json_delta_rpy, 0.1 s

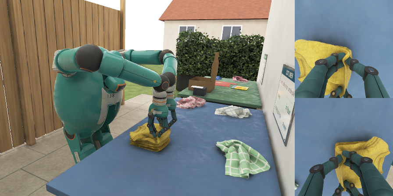R 477 -141 904, -5 7 -100, -100 0 4, 0, tips 0 -11 145, 12 4 147, -12 4 147. L 478 -32 902, 2 2 -100, 100 1 2, 0, tips 0 11 145, 12 -4 147, -12 -4 146. Base. Camera 800 -910 1290, -43 87 -26, 89 45 4

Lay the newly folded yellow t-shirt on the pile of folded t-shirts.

{"right": {"position": {"x": 1.2, "y": -0.6, "z": 0.2}}, "left": {"position": {"x": 0.1, "y": 0.4, "z": -1.3}, "rotation": {"roll": 0.0, "pitch": 0.1, "yaw": -0.5}}}
